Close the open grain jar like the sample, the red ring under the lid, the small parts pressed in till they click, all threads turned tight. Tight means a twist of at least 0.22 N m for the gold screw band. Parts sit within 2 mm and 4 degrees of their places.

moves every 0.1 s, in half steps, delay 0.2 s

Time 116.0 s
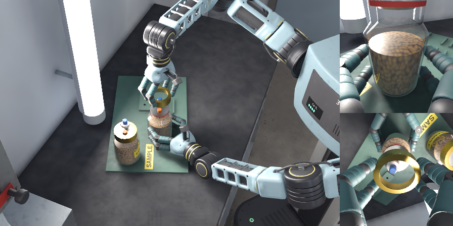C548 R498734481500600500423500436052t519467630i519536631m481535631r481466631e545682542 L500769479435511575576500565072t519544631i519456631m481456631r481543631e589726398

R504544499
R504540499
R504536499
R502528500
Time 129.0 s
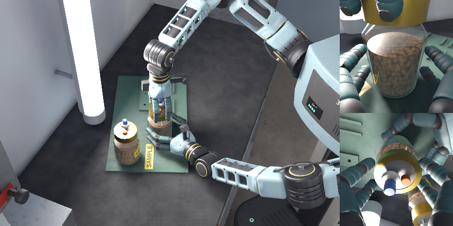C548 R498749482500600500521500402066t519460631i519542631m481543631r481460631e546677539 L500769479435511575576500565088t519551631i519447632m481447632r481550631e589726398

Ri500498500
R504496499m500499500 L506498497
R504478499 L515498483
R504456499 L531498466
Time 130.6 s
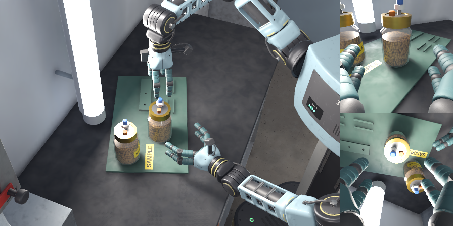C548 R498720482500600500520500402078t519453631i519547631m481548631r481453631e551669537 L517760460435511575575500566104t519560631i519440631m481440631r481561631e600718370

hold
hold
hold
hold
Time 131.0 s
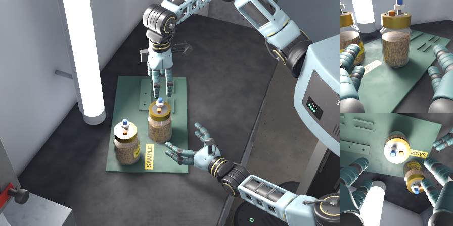C548 R498720482500600500520500402078t519453631i519547631m481548631r481453631e551669537 L517760460435511575575500566104t519560631i519440631m481440631r481561631e600718370

hold
hold
hold
hold
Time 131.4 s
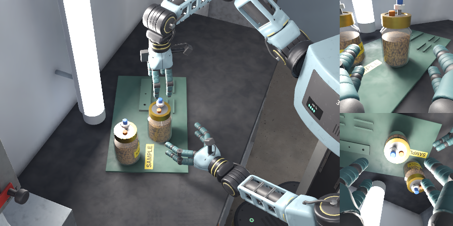C548 R498720482500600500520500402078t519453631i519547631m481548631r481453631e551669537 L517760460435511575575500566104t519560631i519440631m481440631r481561631e600718370

done
